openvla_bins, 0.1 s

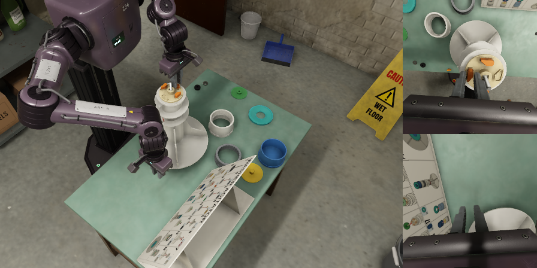R -153 137 1177, -2 58 81, -78 -52 35, 15. L -87 -183 1176, -2 57 82, -62 63 -46, 15. Base. Camera 1915, 2 -58 -82

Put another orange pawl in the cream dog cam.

128 128 128 128 128 128 35 129 120 120 128 127 127 35 128 128 128
